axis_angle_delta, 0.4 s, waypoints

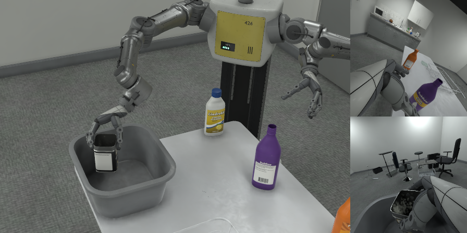R 950 -245 200, 65 24 -72, 35 -94 0, 68, tips 12 8 134, 25 92 136, 7 92 136, -11 92 132. L 528 329 261, 74 -47 -49, -49 -87 9, 104, tips 9 10 133, 25 -112 135, 6 -113 135, -11 -113 131. Camera 2106 430 1200, -78 -29 -55, -36 93 2

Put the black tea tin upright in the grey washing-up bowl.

right position: 0.1 -0.2 -8.5; rotation: 0.21 -0.45 0.87 1.0; gripper: 5.4; thumb: 0.0 2.4 -0.2; index: -0.1 -1.2 -0.1; middle: 0.0 -0.7 -0.1; ring: 0.0 -0.4 0.0
left position: 0.0 0.0 0.0; rotation: 0.33 -0.94 -0.03 0.1
